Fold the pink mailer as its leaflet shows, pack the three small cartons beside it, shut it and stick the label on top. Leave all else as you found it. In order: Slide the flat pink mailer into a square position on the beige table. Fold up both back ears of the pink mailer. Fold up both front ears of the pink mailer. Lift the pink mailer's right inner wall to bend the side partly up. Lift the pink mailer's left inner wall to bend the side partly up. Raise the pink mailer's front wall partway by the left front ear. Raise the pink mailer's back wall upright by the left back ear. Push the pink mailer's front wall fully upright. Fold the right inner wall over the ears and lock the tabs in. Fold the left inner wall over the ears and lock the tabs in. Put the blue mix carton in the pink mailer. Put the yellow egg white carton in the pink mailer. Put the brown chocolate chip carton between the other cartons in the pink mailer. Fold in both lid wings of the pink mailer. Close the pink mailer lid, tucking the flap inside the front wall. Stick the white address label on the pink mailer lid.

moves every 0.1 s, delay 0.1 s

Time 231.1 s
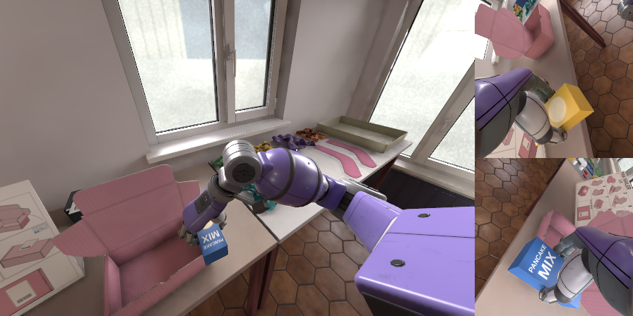C532 R482594311503597525410514458053t516514624i524581625m506581625r490543556e568572315 L377598210461592509448487415044t514483625i524424626m506423625r490457556e419511137 E466532

R478506504500495500500 L497499542500506500500
R472509506500494500500 L499500552500508500500
R471509507500494500500 L503500553500508500500
R472508506500495500500 L509499551500507500500
R473507505500495501500 L516498549501507500500
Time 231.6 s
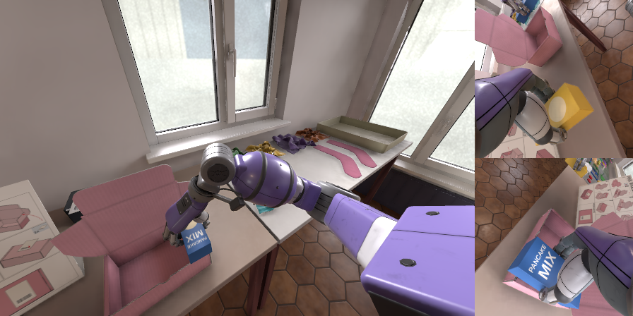C532 R468598314501597524415514450053t516514624i524581625m506581625r490543556e554575317 L379598237463592514438487423044t515483624i524424626m506423625r490457556e403522149 E466532

R473508505500494501500 L523499546501507500500
R475507506501495500500 L528499543500507500500
R485504504501497500500 L531499541500508500500
R495501501 L535499540501508500500
L536500538501507500500
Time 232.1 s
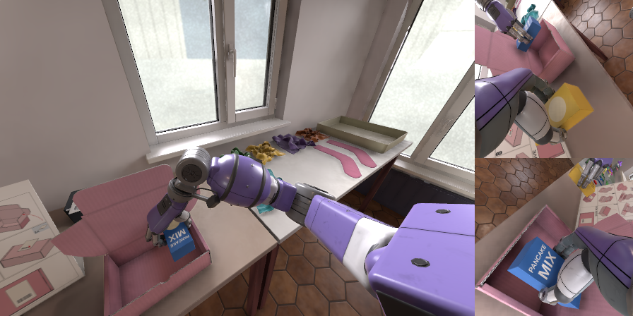C532 R458602316500597525419514444053t516514624i524581625m506581625r490543556e544576317 L392597258465592518428487431044t515483624i524424626m506423625r490457556e395543160 E466532

L535499536501507500500
L522500522
L508500507500502500500
hold
hold
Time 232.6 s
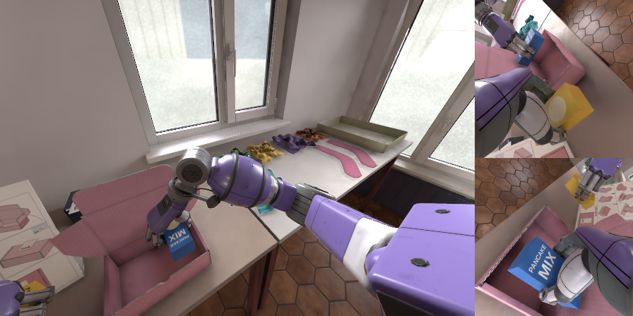C532 R458602316499597525419514444053t516514624i524581625m506581625r490543556e544576317 L403597270467592521423487437044t515483624i524424626m506423625r490457556e392559175 E466532

R499513500 L500500500
R499527500
R499534500
R500534500500501500500 Lt502490499
R500530499
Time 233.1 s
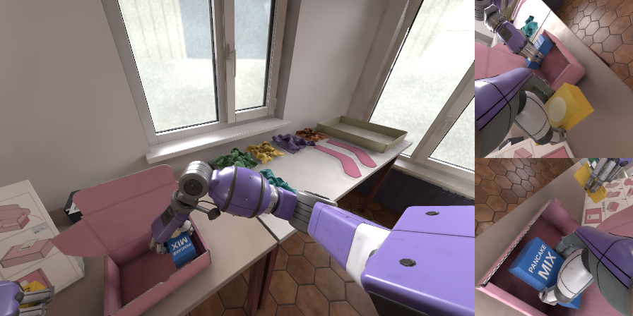C532 R457613316500597525418514444053t516514624i524581625m506581625r490543556e546580315 L403597270467592522423487437044t515483624i524424626m506423625r490457556e392559175 E466532

R500526499
R500520500
R500513500
R501506500
hold
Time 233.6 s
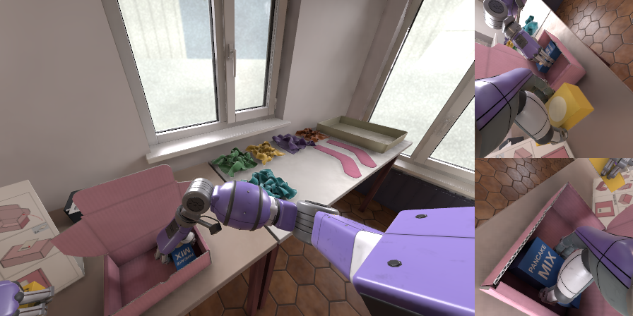C532 R457625316500597525418514445053t516513624i524581625m506581625r490543556e547585311 L403597270467592522423487437044t516483624i524424626m506424625r490457556e392559175 E466532

hold
R500500500
hold
Lt500489498
R500501500t500506500i500497500m500497500
Rt500499500i500499500m500499500
Ri500501500m500501500
Rt500499500i500502500m500502500
Rt500499500i500503500m500503500
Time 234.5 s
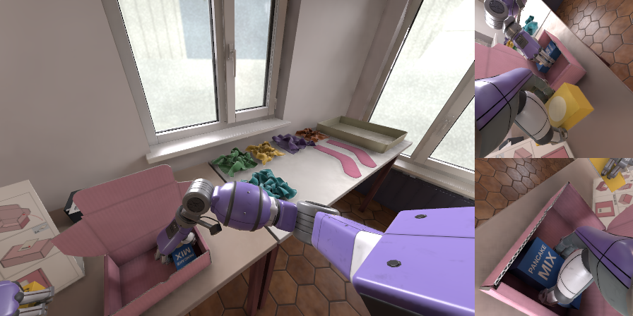C532 R457625316500597525418514445058t515511625i524583625m506584625r490543556e547585311 L403597270467592522423487437044t516483624i524423626m506424625r490457556e392559175 E466532

Rt500498500
hold
Rr500499502
R500497500r500498506
R500491500r500497507
R500482500r500498506
R500472500r500499504
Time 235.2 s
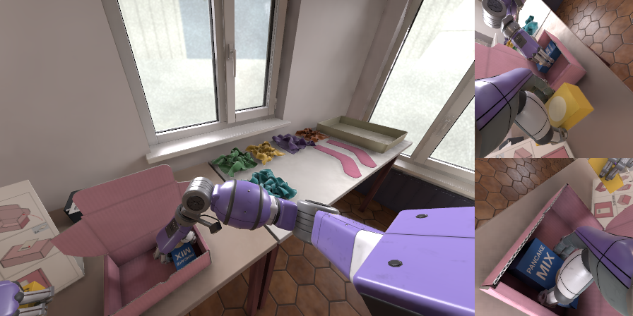C532 R457622316500597525418514444060t515509625i524585625m506585625r490540562e547584312 L403597270467592522423487437044t516483624i524423626m506424625r490457556e392559175 E466532

R500464500r500500503 Lt499490499
R500460500
R500466500
R500484500
hold
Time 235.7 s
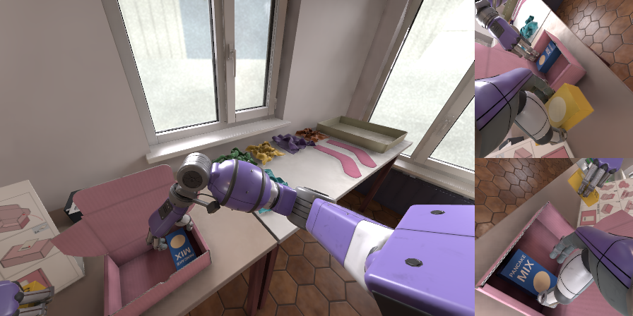C532 R457605316499597525418514445060t515509625i524585625m506585625r490540566e545578316 L403597270467592522423487437044t514483624i524424626m506424625r490457556e392559175 E466532

hold
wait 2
R512483499
R526467500
R538469505498504503500 L501499500
R546480510495508505500 L503500502
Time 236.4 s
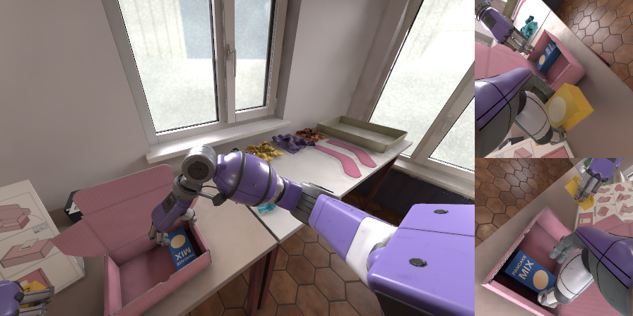C532 R464596316499597525417513445060t515509625i524585625m506585625r490540566e553574318 L403597270467592522423487437044t514483624i524424626m506424625r490457556e392559175 E466532

R551488513493513506500 L512502511
R552492515491517508500 L523503521
R552494516490519510500 L528504526
R550495515491518509500 L528504525e502516533
R540495512493514507500 L522503519t501489498i499505499
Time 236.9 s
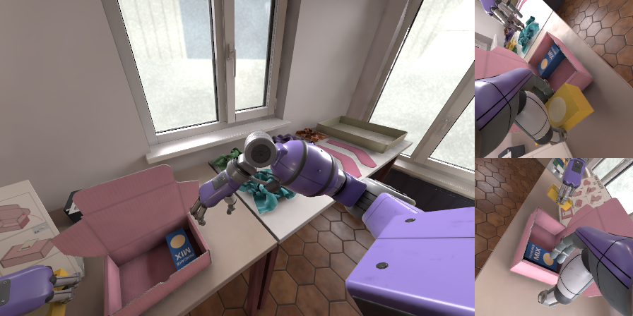C532 R489590323490599513406495467060t515509625i524585625m506585625r490540566e582568310 L411599278467592522423487437044t514483624i524424626m506424625r490457556e393565184 E466532

R530496509495510505500e541457480 L516502514
R524498507495508504500e530443486 L512502512
R522498505495507504500e523417489 L512502512
R526497506495509505500e511407486 L515502513
R533496511495513506500e508430478 L518502516
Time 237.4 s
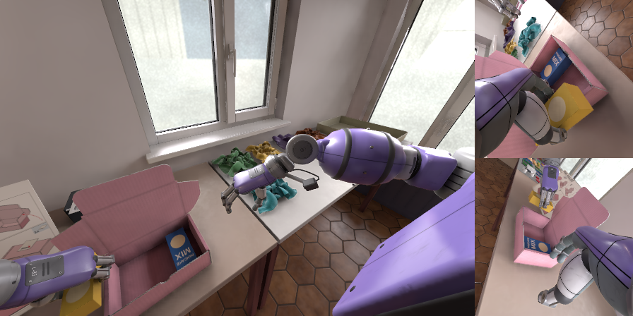C532 R505588327482598505402483487060t515509625i524585625m506585625r490540566e604537300 L420600286467592521423487437044t515483624i524423625m506424625r490457556e394571196 E466532

R537495514495515507500e511463473 L521503519
R525497509496510505500 L524504522
R510499503 L526503523
L517502516
L506501506
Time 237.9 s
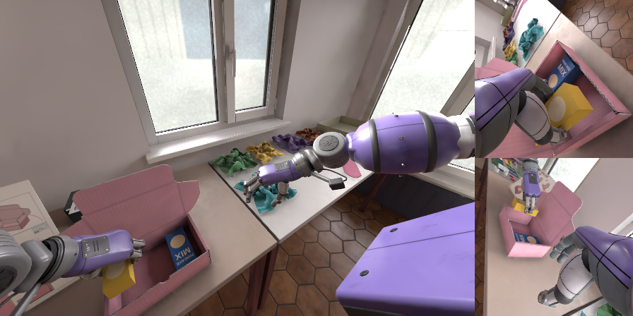C532 R518587331474596502404474506060t515509625i524585625m506585625r490540566e608518291 L432602297467592522423487437044t515483624i524423625m506423625r490457556e398576210 E466532

hold
hold
L499513501
R500500500 L498527502
L498534501
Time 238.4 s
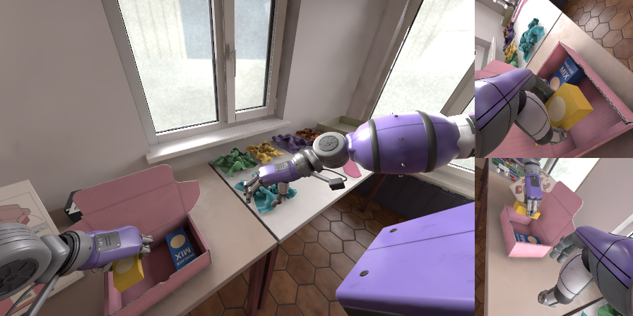C532 R518587331474597502404474506060t515509625i524585625m506585625r490540566e608518291 L434604299467592522423487437044t515483624i524423625m506423625r490457556e400577212 E466532

L499534500
L500532499
L501527500
L500520500
L500514500
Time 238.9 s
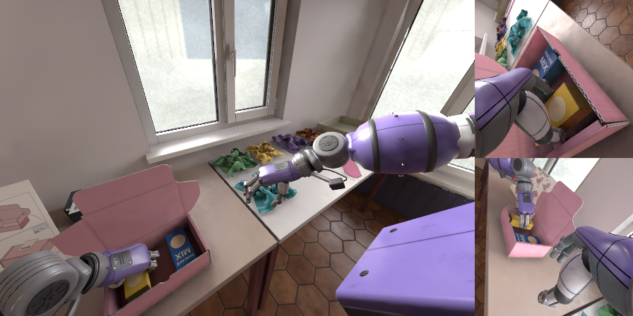C532 R518587331474597502404474506060t515509625i524585625m506585625r490540566e608517291 L433622299467592522423487437044t515483624i524423625m506423625r490457556e403584208 E466532

L500507500
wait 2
Lt501495500i500503500m500502500
Lt501500500i501500500m500500501
Lt500501500i500499500m500499500
Lt500501500i500498500m500498500
Lt500501500i500498500m500498499
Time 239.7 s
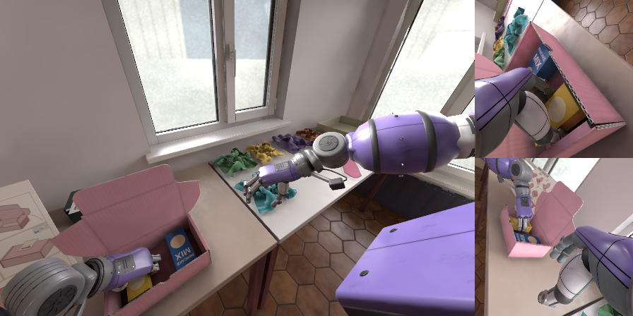C532 R518587331474597502404474506060t515509625i524585625m506585625r490540566e608518291 L433625299467592522423487437047t515485624i524422625m506422626r490457556e404585207 E466532

Lt500502500i500498500m500498500
Li500498500
L500500500i500499500m500499500
L500497500r500502504
L500491500r500501505
L500482500r500501505
L500473500r500501505
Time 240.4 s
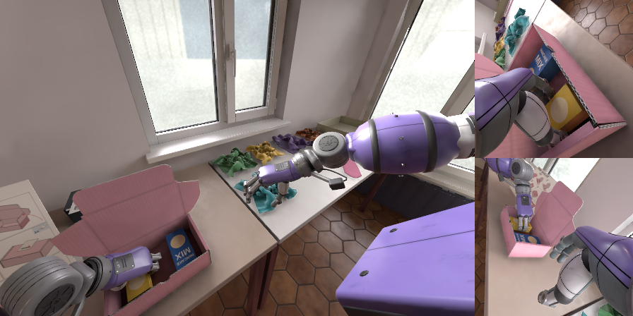C532 R518587331474597502404474506060t515509625i524585625m506585625r490540566e608518291 L433622299467592522423487437052t515487624i524420625m506420625r490458561e403584207 E466532

L499465500r500501505
L499459500r500501504
L500467500
L500484501
hold
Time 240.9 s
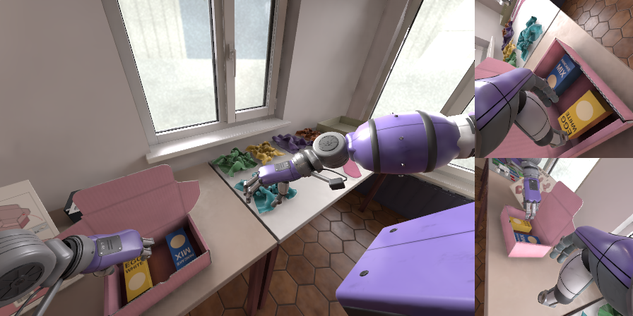C532 R518587331474597502404474506060t515509625i524585625m506585625r490540566e608518291 L433605299467592522423487437052t515487624i524420625m506420625r490460566e400578211 E466532

L500500500
hold
L492496491500498499500t500505500i500494500m500494500
L477490477500494498500t500511500i500489500m500489500
L465485465501491497500t500516500i500484500m500484500
L463485462501490496500t501515500i500483500m500483500
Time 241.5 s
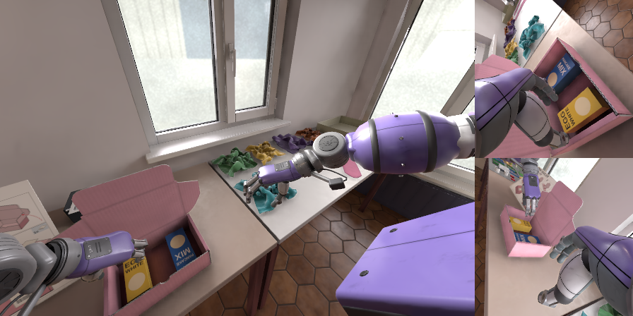C532 R518587331474597502404474506060t515509625i524585625m506585625r490540566e608517291 L429603294467592520426488434062t515492624i524414625m506414625r490460566e398576206 E466532

L463486463501490496500t501515499m500485500
L461488463500490496500i500494499
L461490463500490496500i500497499
L461492462501490496500e500459447
L461494462501490496500e503451450
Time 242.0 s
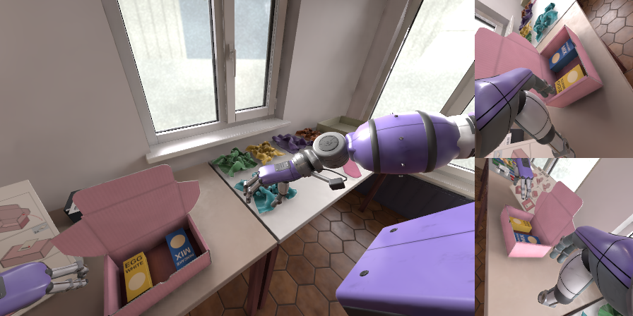C532 R518587331474597502404474506060t515509625i524585625m506585625r490540566e608518291 L408596274471594516439495421096t515511623i524398625m506394625r490460566e393563177 E466532

L460497462500490495500
L461499462500490495500
L462500461500490496500
L464500458500490497500
L468500455501489496500
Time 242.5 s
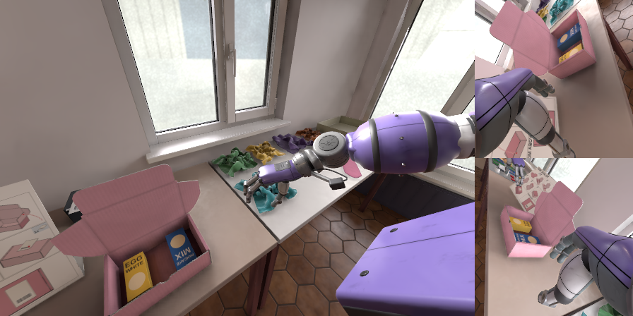C532 R518586331474597502404474506060t515509625i524585625m506585625r490540566e608517291 L388594253476596513454500411096t515512623i524396625m506394625r490460566e397533155 E466532

L473500451501489496500
L479501449501490496500
L486501449501490496500
L492501447500490496500
L496501445500490496500
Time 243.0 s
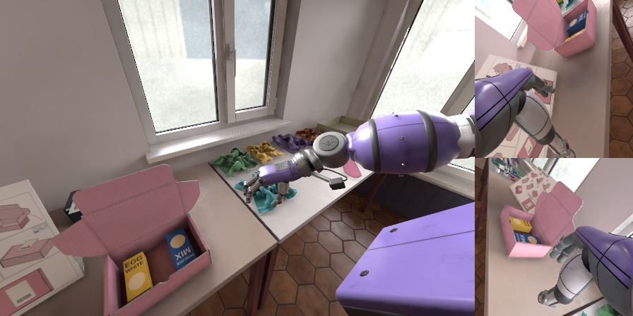C532 R518587331474597502404474506060t515509625i524585625m506585625r490540566e608517291 L375595226481598511472505404096t515512623i524396625m506394625r490460566e410515144 E466532

L498501446500490496500e531501473
L499502457500493496500e525507478
L500502480500497498500e511505490
L501501496499499499500e502501499
hold
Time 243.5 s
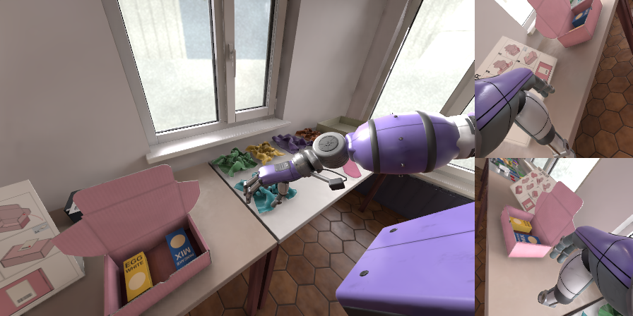C532 R518587331474597502404474506060t515509625i524585625m506585625r490540566e608518291 L374595203485598510487508401096t515512623i524396625m506394625r490460566e423515133 E466532

hold
L500500500 E508502
E531509
E564518
E595527
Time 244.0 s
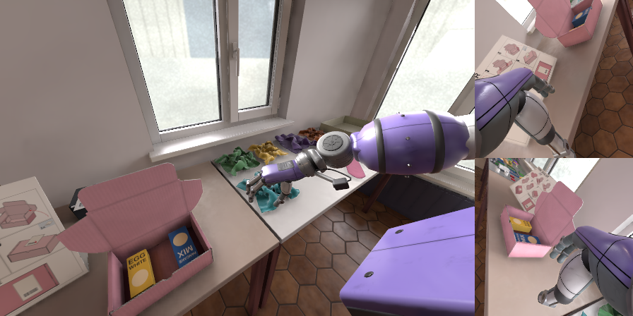C532 R522586330474597503404474510060t515509625i524585625m506585625r490540566e610517287 L373595208486599509483507402096t515512623i524396625m506394625r490460566e420514136 E468532

E615533
E615533
E597528
E564518
hold
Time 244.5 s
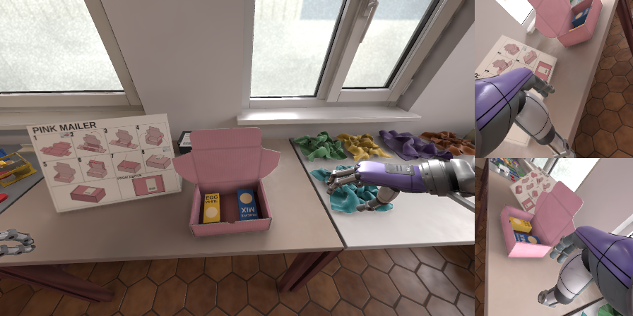C541 R572583306479597516423474558060t515509625i524585625m506585625r490540566e625514223 L381592278492599515435507424096t515512623i524396625m506394625r490460566e384511192 E499541

hold
hold
hold
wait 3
B500501499
B500503498
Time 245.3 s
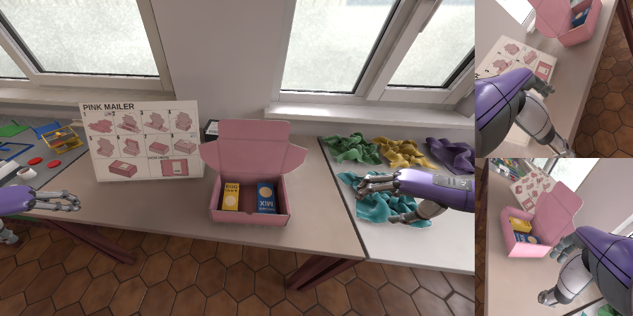C543 R580582297481597518430474566060t515509625i524585625m506585625r490540566e624513209 L388591292494599516427507432096t515512623i524396625m506394625r490460566e380510206 E506543

R500500500 B499505497
B499507496
B499509495
B499512493
B499514492
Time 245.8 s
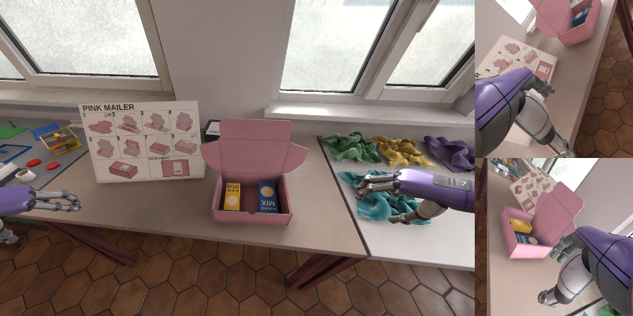C543 R580582297481597518430474566060t515509625i524585625m506585625r490540566e623513209 L388591292494599516427507432096t515512623i524396625m506394625r490460566e380510206 E506543

B499516491
B498518490
B498520488
B498521487
B498523486
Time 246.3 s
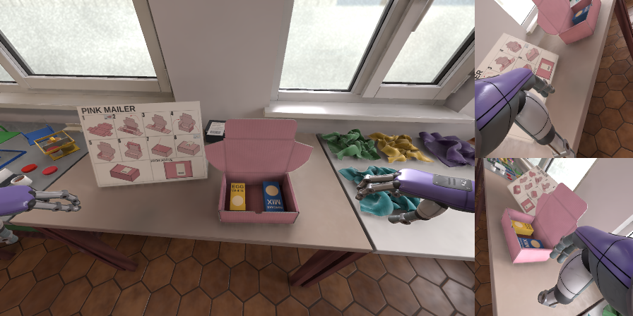C543 R581582298481597518430474566060t515509625i524585625m506585625r490540566e625513210 L388591292494599516427507432096t515512623i524396625m506394625r490460566e381510205 E506543

B497525485
B497527484
B497529483
B498530482
B498531481
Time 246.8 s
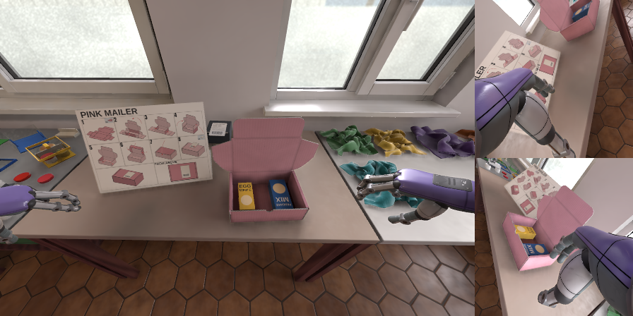C543 R581582298481597518430474566060t515509625i524585625m506585625r490540566e624513209 L388591292494599516427507432096t515512623i524396625m506394625r490460566e380510206 E506543

B497532481
B496535480
B497536479
B497536478
B497538477
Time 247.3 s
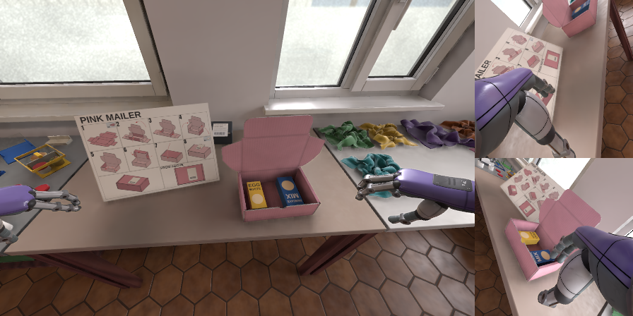C543 R581582298481597518430474566060t515509625i524585625m506585625r490540566e626513210 L388591292494599516427507432096t515512623i524396625m506394625r490460566e383510205 E506543

B497538478
B497538478
B496540476
B496540476
B496540476
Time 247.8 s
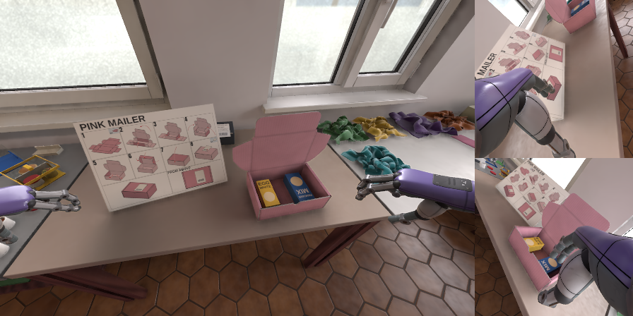C543 R581582297481597518430474566060t515509625i524585625m506585625r490540566e626513210 L388591292494599516427507432096t515512623i524396625m506394625r490460566e382510205 E506543

B497541476
B497541475
B497541475
B496541476
B496540477
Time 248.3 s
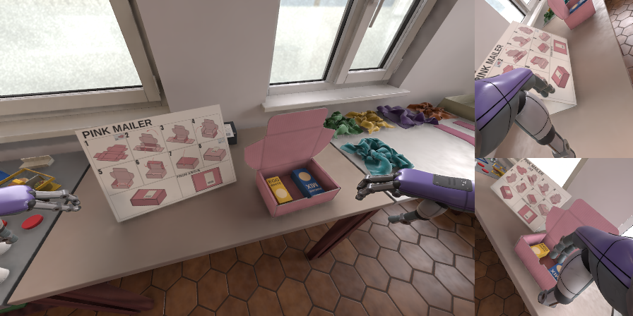C543 R581582297481597518430474566060t515509625i524585625m506585625r490540566e624513209 L388591292494599516427507432096t515512623i524396625m506394625r490460566e380510206 E506543

B497539477
B497540476
B497540476
B496538477
B496536478
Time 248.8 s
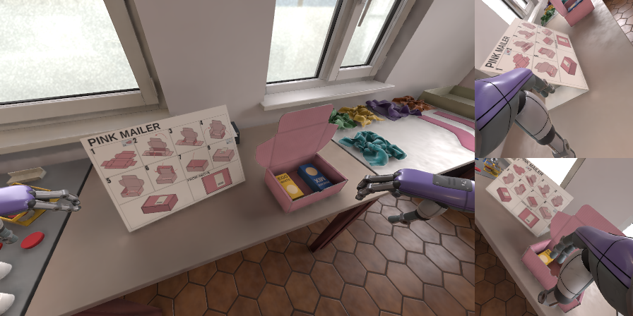C543 R581582297481597518430474566060t515509625i524585625m506585625r490540566e626513210 L388591292494599516427507432096t515512623i524396625m506394625r490460566e383510205 E506543

B497536479
B497535479
B497535479
B497533480
B497531482
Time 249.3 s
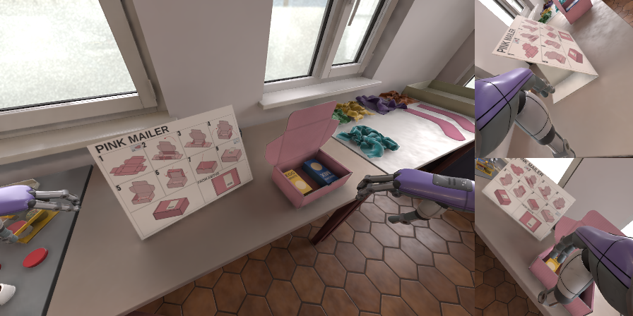C543 R581582297481597518430474566060t515509625i524585625m506585625r490540566e624513209 L388591292494599516427507432096t515512623i524396625m506394625r490460566e381510206 E506543

B497530482
B498528483
B498527484
B498526485
B498523487
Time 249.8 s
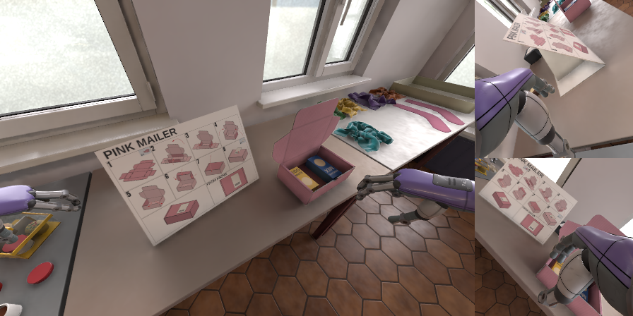C543 R581582297481597518430474566060t515509625i524585625m506585625r490540566e625513210 L388591292494599516427507432096t515512623i524396625m506394625r490460566e382510205 E506543

B498521488
B498519489
B498517489
B498516490
B498514492
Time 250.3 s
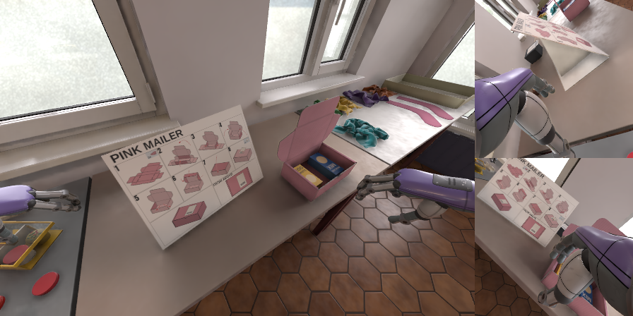C543 R581582297481597518430474566060t515509625i524585625m506585625r490540566e625513210 L388591292494599516427507432096t515512623i524396625m506394625r490460566e381510205 E506543

B499512493
B499509495
B499507496
B500505497
hold
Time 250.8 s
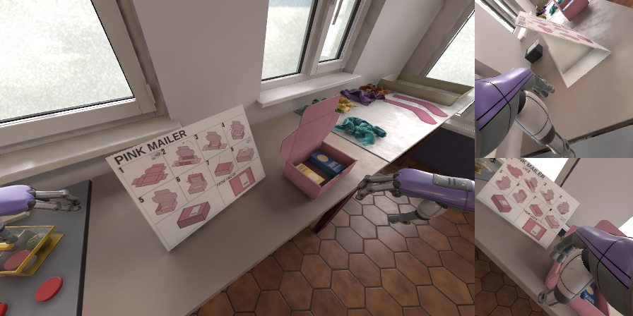C543 R581582297481597518430474566060t515509625i524585625m506585625r490540566e624513209 L388591292494599516427507432096t515512623i524396625m506394625r490460566e381510206 E506543

hold
hold
hold
hold
hold
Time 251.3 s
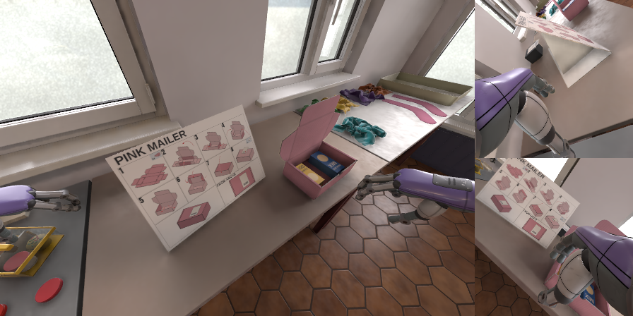C543 R581582297481597518430474566060t515509625i524585625m506585625r490540566e624513209 L388591292494599516427507432096t515512623i524396625m506394625r490460566e380510206 E506543

hold
hold
L504502520
L508505540
L510507549500500500500
L510507548501500501500
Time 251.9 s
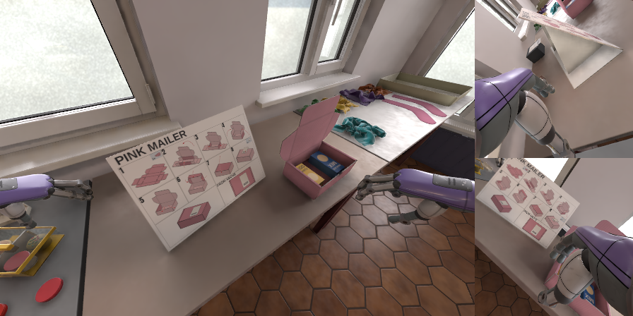C543 R581582297481597518430474566060t515509625i524585625m506585625r490540566e624513209 L390592303494599516427507432096t515512623i524396625m506394625r490460566e378513213 E506543

L512507546
L514507546501501501500
L515508545
L516509544
L519511544
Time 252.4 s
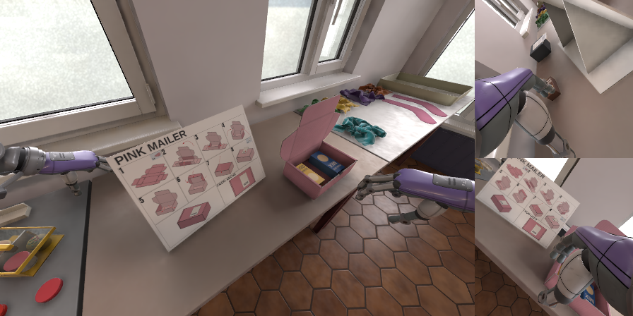C543 R581582297481597518430474566060t515509625i524585625m506585625r490540566e624513209 L397596328494598517426506433096t515512623i524396625m506394625r490460566e375526234 E506543

L521511542501500501500
L524512540
L525513538502500501500
L528514537
L530515536
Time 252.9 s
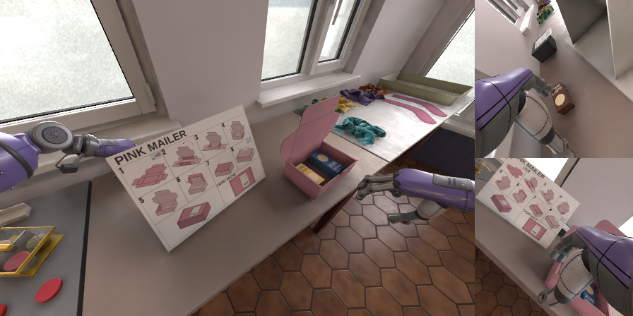C543 R581582297481597518430474566060t515509625i524585625m506585625r490540566e624513209 L409603350493598518426507433096t515512623i524396625m506394625r490460566e380545254 E506543

L531516534501501501500
L529515531e523515531
L518509519
hold
hold
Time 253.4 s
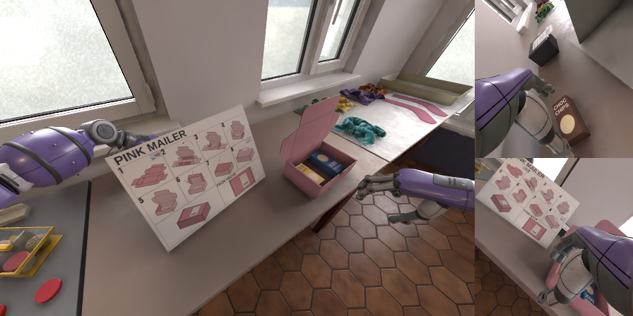C543 R581582297481597518430474566060t515509625i524585625m506585625r490540566e623513209 L422610365492598518425506434096t515512623i524396625m506394625r490460566e391555270 E506543

hold
hold
hold
hold
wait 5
L502506503
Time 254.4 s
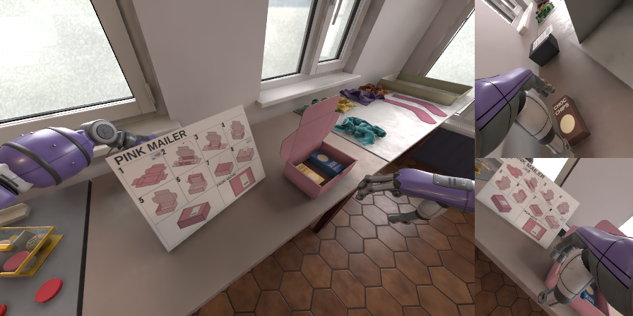C543 R581582297481597518430474566060t515509625i524585625m506585625r490540566e624513209 L422610365492598519425507434096t515512623i524396625m506394625r490460566e391555270 E506543

L504511507
L504513508
L504513507
L502514504
L501516502
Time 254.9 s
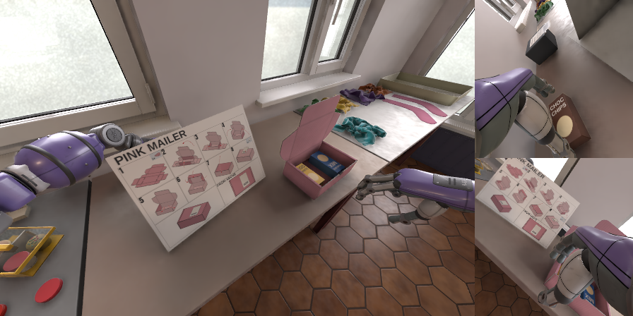C543 R581582297481597518430474566060t515509625i524585625m506585625r490540566e624513209 L424617368492598519425507434096t515512623i524396625m506394625r490460566e395559273 E506543

L500517500
L500517500
L499510500
Li500498499
hold
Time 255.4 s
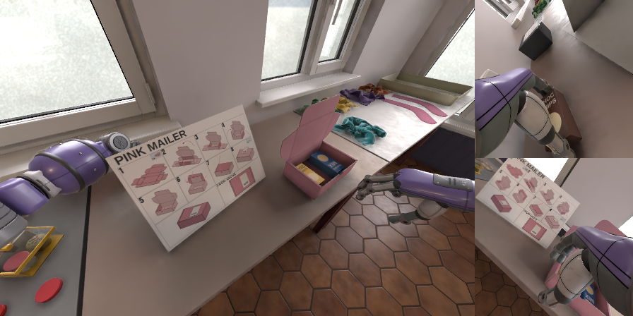C543 R581582297481597518430474566060t515509625i524585625m506585625r490540566e624513209 L424623368492598519425507434096t515512623i524396625m506394625r490460566e397562274 E506543

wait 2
Li500497499
L501501500t499499500
Li500497499
Li500499500
hold
Lt501501500i500501500
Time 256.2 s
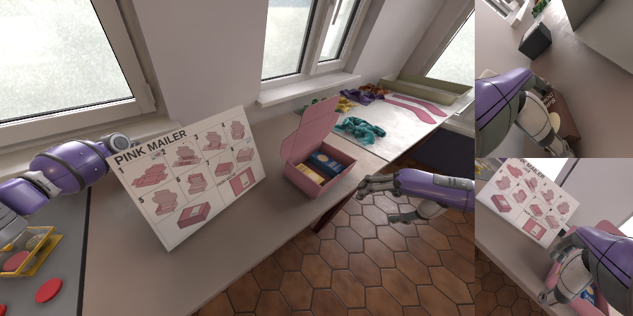C543 R581582297481597518430474566060t515509625i524585625m506585625r490540566e624513209 L424623368492598519425507434096t514512623i524394624m506394625r490460566e397562274 E506543

hold
Lt501490502i500509502m500505500
Lt500492502i500509501
Lt500495501i500508501m500505500
Lt499500500i500500501m500505500
Li500498500m500505500
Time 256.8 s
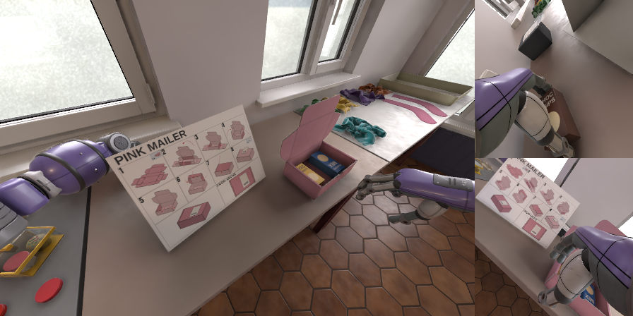C543 R581582297481597518430474566060t515509625i524585625m506585625r490540566e624513209 L424623368492598519425507434092t515507624i524401625m506399625r490460566e397562274 E506543

Lt500499500m500505500
Li500501500m500505500
Lt500494502i500501501m500501500
Lt500490502i500504501m500503500r500500498
Lt500485503i499507502m500505500r500500497
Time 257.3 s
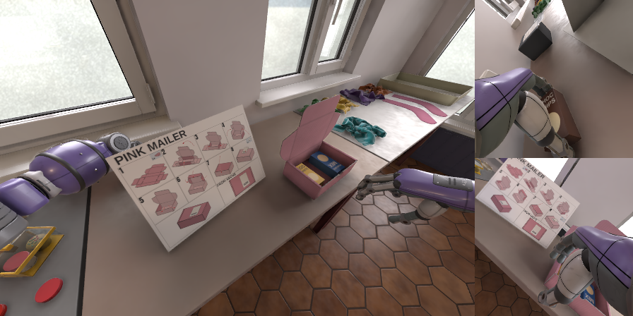C543 R581582297481597518430474566060t515509625i524585625m506585625r490540566e624513209 L424623368492598519425507434092t515508624i524398625m506403625r490460566e397562274 E506543

Lt500486502
Lm500507500r500500497
Lt500489502i500508502r500500497
hold
Lt500490502r500500497
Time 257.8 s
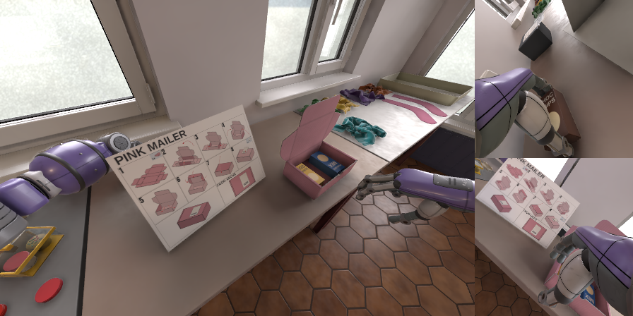C543 R581582297481597518430474566060t515509625i524585625m506585625r490540566e624513209 L424623368492598519425507434089t515505625i524398625m506403625r490460561e397562274 E506543

L500501500
hold
L499495499r500499498
L496484497
L489472491
L480467481r500499499
